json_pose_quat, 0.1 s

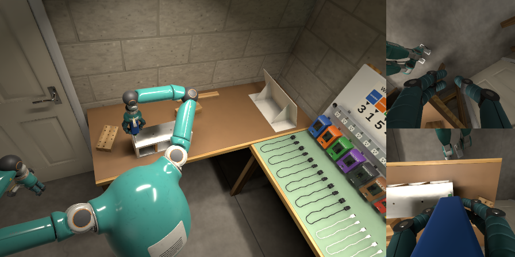R 357 -181 251, 1 -1 -100, 33 94 0, 35, tips 0 -26 145, 12 26 146, -12 27 146. L 358 338 177, 1 0 -100, 84 54 1, 14, tips 0 16 146, 12 -15 147, -12 -15 147. Base. Camera -361 174 1234, 42 -49 -77, -65 -75 12
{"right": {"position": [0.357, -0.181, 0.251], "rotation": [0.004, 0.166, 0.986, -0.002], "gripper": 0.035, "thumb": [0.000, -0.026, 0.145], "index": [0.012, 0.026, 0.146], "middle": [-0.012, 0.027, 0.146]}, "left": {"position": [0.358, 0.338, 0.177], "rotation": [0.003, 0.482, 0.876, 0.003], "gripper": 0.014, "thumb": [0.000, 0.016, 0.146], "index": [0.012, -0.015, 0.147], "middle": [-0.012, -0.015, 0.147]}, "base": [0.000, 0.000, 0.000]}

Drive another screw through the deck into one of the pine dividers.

{"right": {"position": [0.363, -0.181, 0.273], "rotation": [0.001, 0.176, 0.984, -0.003], "gripper": 0.021, "thumb": [0.000, 0.009, 0.128], "index": [0.012, -0.003, 0.135], "middle": [-0.012, -0.003, 0.134]}, "left": {"position": [0.358, 0.337, 0.177], "middle": [-0.012, -0.015, 0.146]}}
